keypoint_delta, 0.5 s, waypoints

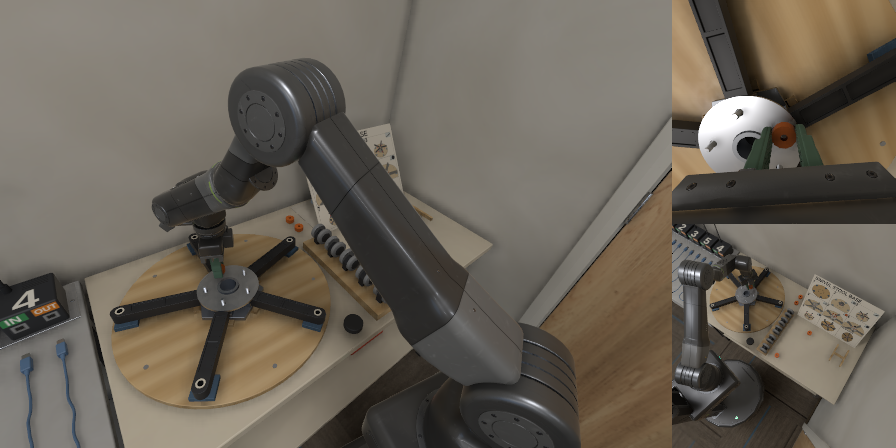R -247 579 542, -1 100 0, -24 0 97, 29. Base. Camera 641, 5 61 79, 100 -9 0

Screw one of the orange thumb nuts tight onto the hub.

R501500500462499524536499477 B500500500
